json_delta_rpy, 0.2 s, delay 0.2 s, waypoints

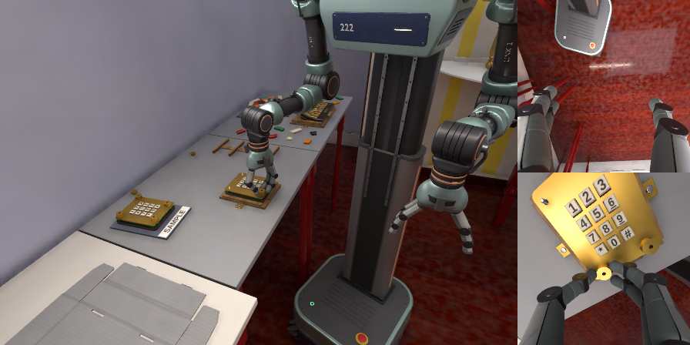R 301 -232 54, 0 0 -100, -98 20 0, 18, tips 0 -19 146, 12 16 147, -12 17 147. L 262 250 115, 0 0 -100, -21 98 0, 126, tips 0 75 145, 12 -74 147, -12 -74 147. Base. Camera 875 346 621, -60 -61 -53, -69 72 -6

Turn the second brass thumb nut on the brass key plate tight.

{"right": {"position": {"x": 0.6, "y": 0.1, "z": -1.6}, "rotation": {"roll": 0.0, "pitch": 0.0, "yaw": -0.5}, "grip": 0.10, "thumb": {"thumb_x": 0.0, "thumb_y": -1.0, "thumb_z": 0.0}, "index": {"index_x": 0.0, "index_y": -5.0, "index_z": 0.0}, "middle": {"middle_x": 0.0, "middle_y": -5.0, "middle_z": 0.0}}, "left": {"position": {"x": 0.4, "y": -0.3, "z": 0.0}}, "base": {"forward": -0.9, "left": 0.1, "turn_left": 0.0}}
